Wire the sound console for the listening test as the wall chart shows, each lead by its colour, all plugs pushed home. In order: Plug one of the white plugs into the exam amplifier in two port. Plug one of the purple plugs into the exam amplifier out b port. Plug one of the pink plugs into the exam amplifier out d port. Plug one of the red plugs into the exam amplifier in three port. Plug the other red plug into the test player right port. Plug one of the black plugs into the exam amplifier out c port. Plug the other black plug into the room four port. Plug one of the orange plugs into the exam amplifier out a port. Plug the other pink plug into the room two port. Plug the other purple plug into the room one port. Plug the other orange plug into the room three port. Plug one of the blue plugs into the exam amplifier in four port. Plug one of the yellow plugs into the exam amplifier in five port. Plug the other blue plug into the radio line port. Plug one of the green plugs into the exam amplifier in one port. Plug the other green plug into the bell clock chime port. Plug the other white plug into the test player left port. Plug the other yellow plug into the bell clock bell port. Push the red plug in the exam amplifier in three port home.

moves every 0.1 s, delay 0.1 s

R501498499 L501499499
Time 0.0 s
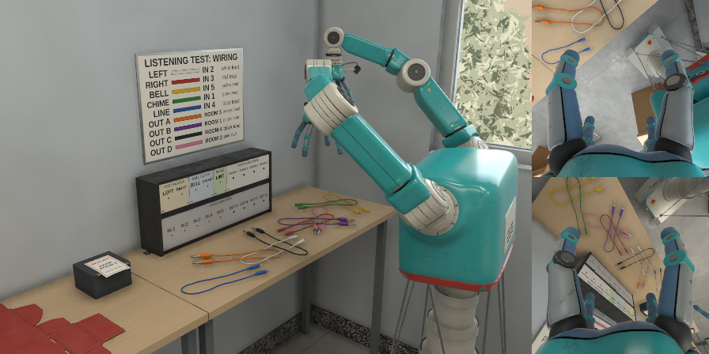C517 R562570693501600500446501416126t500427623i572500623m500572623r428500623e625547677 L539591607501600500554499584126t500573623i573500623m500427623r427500623e540552536

R501497499e500500504 L501497499
R501492499e500500512 L501491499e492502502
R502485499e499497516 L502485500e488501504
R501479500e497491511 L501480500e489495504
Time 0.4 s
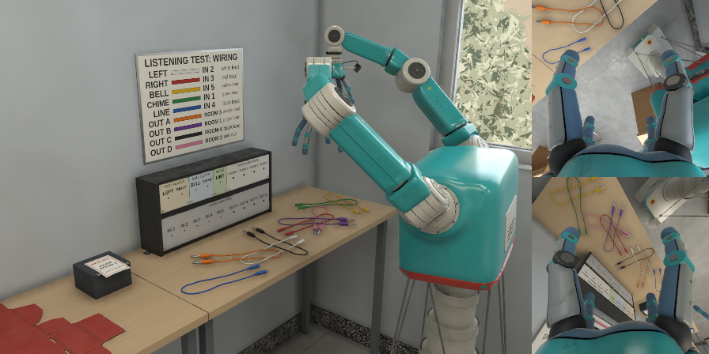C517 R562568692501600500446501416126t500427623i572500623m500572623r428500623e625547679 L539589607500600500554499584126t500573623i573500623m500427623r427500623e539552537

R501474499e496484501 L501475499e492490504
R501470498e494480491 L502470499e494488505
R501471499e495479489 L501472499e495487505
R501476500e498479494 L501477500e496486503
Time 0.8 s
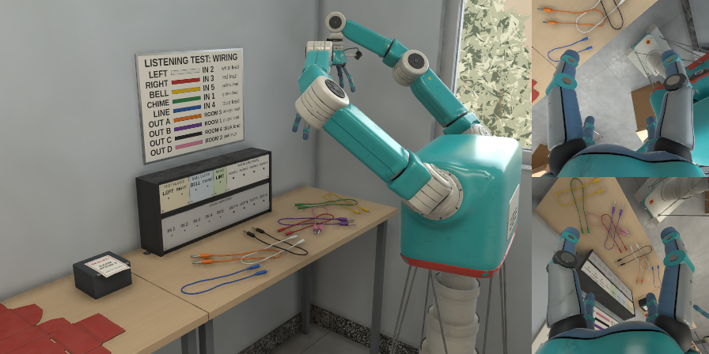C517 R562557692501600500446500416126t500427623i572500623m500572623r428500623e623541680 L540578607500600501554499584126t500573623i573500623m500427623r427500623e535548539

R501478500e500480498 L501479500e497485502
R500477500e499479495 L501477500e497485502
R500477499e499479496 L501477499e497484502
R500477499e499479497 L500477499e497484502
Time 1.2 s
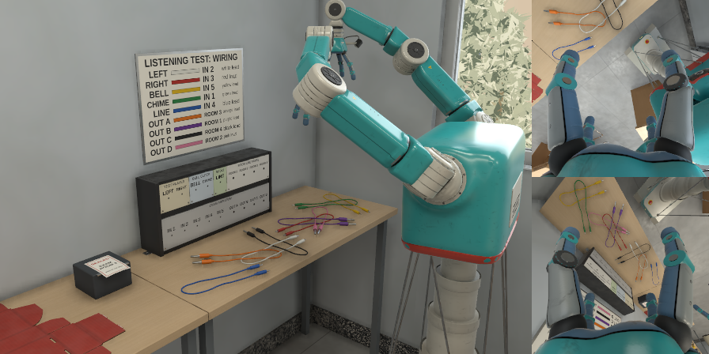C517 R562547692501600500446500416126t500427623i572500623m500572623r428500623e622532677 L540568607500600501554499584126t500573623i573500623m500427623r427500623e534541540

R501476500e499479496 L501476500e497485503
R501476500e499478495 L501476500e497485504
R500476499e499479497 L501478499e497486503
R500478500e500480500 L501479499e496487503
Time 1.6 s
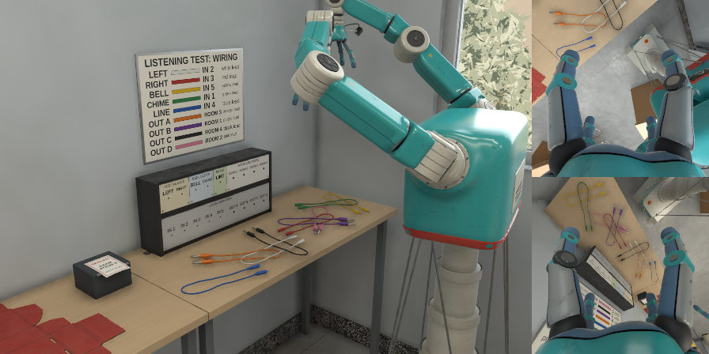C517 R562537692501600500446500416126t500427623i572500623m500572623r428500623e621522676 L539558607500600500554499584126t500573623i573500623m500427623r427500623e532534542

R501483500e505477504 L500483500e495488503
R501489500e506483503 L500489500e495495503
Re502493501 L501495500e496502504
hold
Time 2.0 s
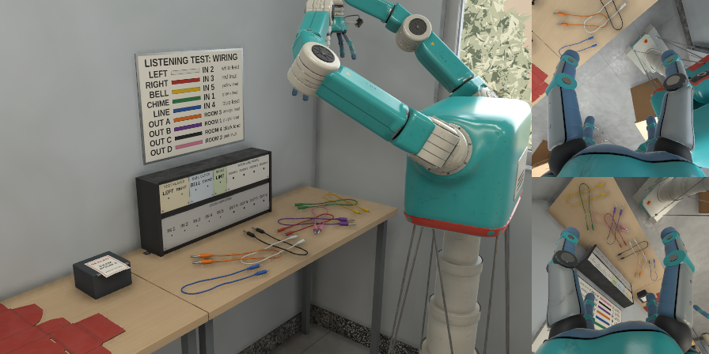C517 R562532693501600500446500416126t500427623i572500623m500572623r428500623e622513676 L539553607500600501554499584126t500573623i573500623m500427623r427500623e530530543

hold
hold
hold
R500497498
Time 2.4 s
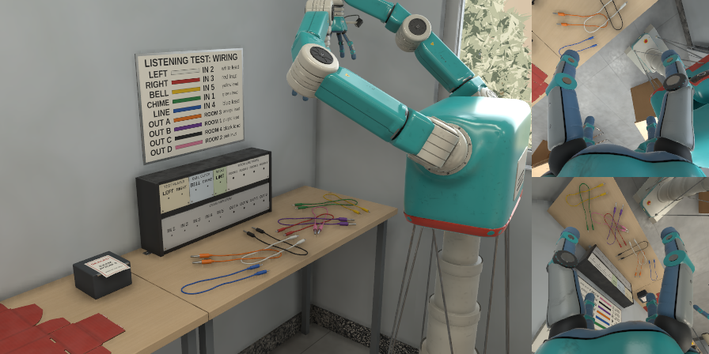C517 R562532693501600500446500416126t500427623i572500623m500572623r428500623e622513676 L539553607500600501554499584126t500573623i573500623m500427623r427500623e530531543

R496494491500498502500
R490488475501494506500
R485480456501491510500
R484476447500490512500
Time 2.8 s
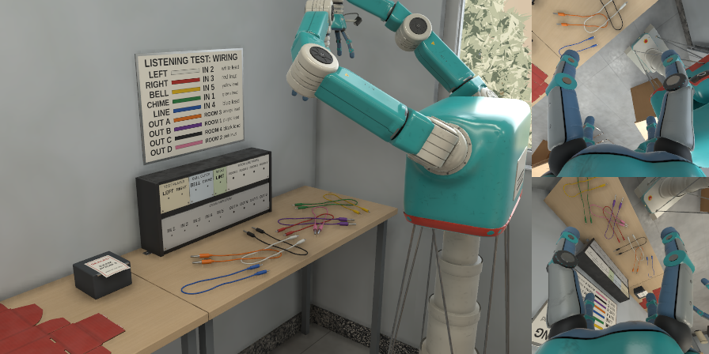C517 R558528686495600501451498413126t500427623i572500623m500572623r428500623e622513674 L539553607500600500554500584126t500573623i573500623m500427623r427500623e530531543

R488480455500492510500
R494488475500495505500
R498495492500498502500
hold
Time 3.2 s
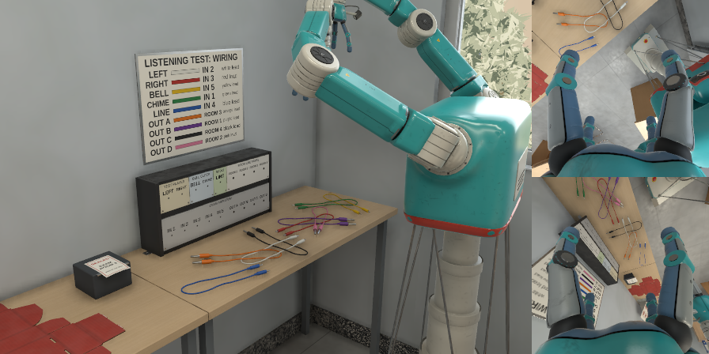C517 R553522670484599500461493408126t500427623i572500623m500572623r428500623e622510666 L539553607500600501554499584126t500573623i573500623m500427623r427500623e530531543

hold
R502498499
B501500498
B503500491
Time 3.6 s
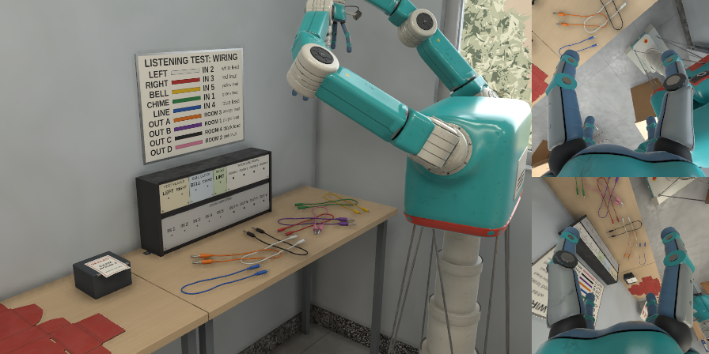C517 R553522670483599500461493408126t500427623i572500623m500572623r428500623e622510666 L539553607500600501554499584126t500573623i573500623m500427623r427500623e530531543

B507500479
B511499467
R501499502 L501499501 B515498457
B519497449
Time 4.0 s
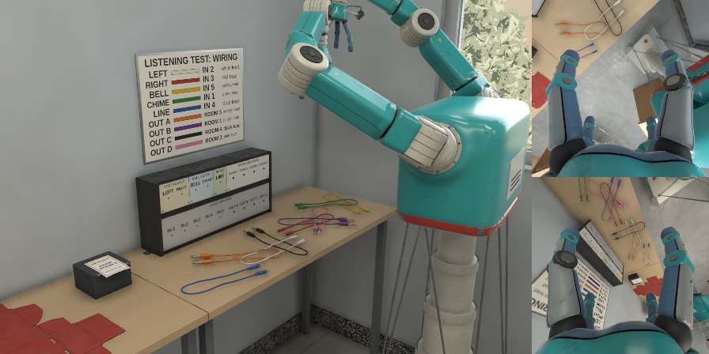C517 R557522677483599501454493411126t500427623i572500623m500572623r428500623e624509668 L538553616500600501560499580126t500573623i573500623m500427623r427500623e525531551

L500499502 B522495443
B524493441
L501499501500501500500 B526491444
B528489446
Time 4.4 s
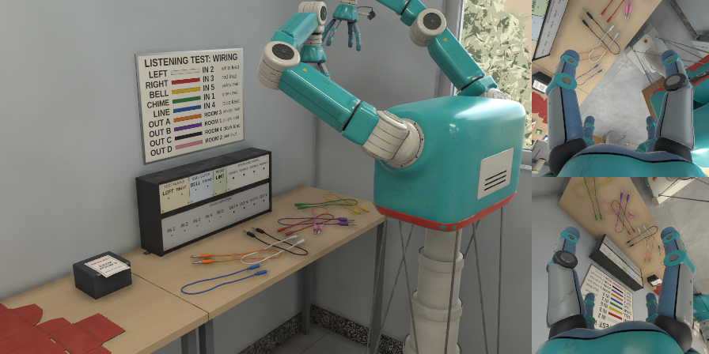C517 R569522699484599505436493423126t500427623i572500623m500572623r428500623e633509674 L537553643500600500576499565126t500573623i573500623m500427623r427500623e511531580

R500499499 B528487445
B528485444
B528483446
R501498499 B528480450
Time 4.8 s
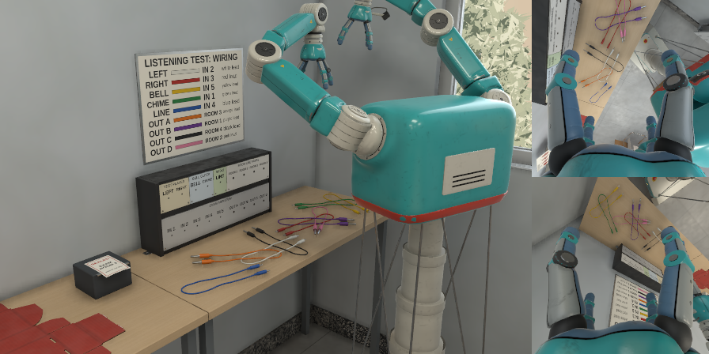C517 R586522719485599508420493440126t500427623i572500623m500572623r428500623e642509681 L542553672501600500589499545126t500573623i573500623m500427623r427500623e502531617

B527478456
B525477461
B523475469
B520473479
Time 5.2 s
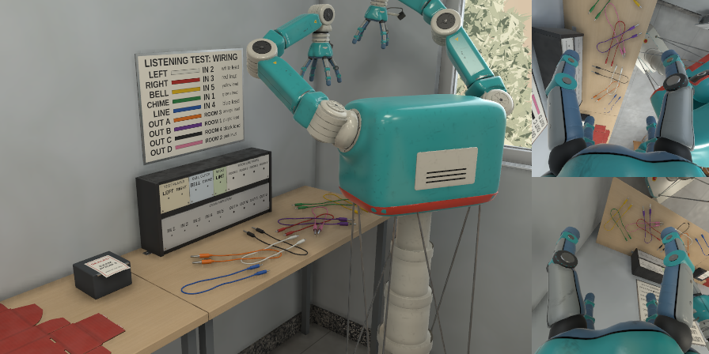C517 R603522733487599511410493457126t500427623i572500623m500572623r428500623e651509684 L550553695501600500596499527126t500573623i573500623m500427623r427500623e501531650

B517472489
B512470500
R499498498 L500498497500499500500 B507469511
R499497495
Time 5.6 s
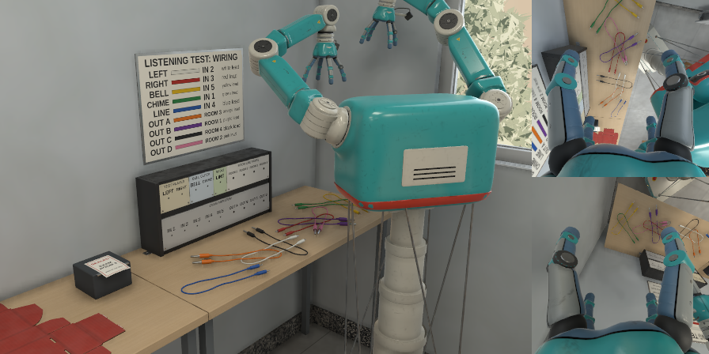C517 R610522739488599511407493464126t500427623i572500623m500572623r428500623e655509686 L555553705501600500598499520126t500573623i573500623m500427623r427500623e503531667

hold
L500499499
hold
hold
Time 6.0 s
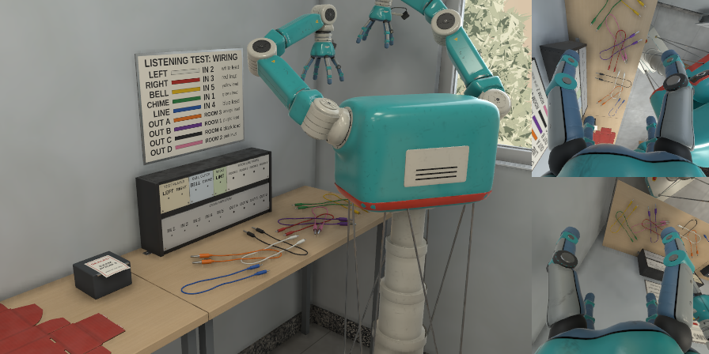C517 R606522739488599511408493461126t500427623i572500623m500572623r428500623e653509688 L552553703501600500597499524126t500573623i573500623m500427623r427500623e501531664

hold
hold
hold
B500500500
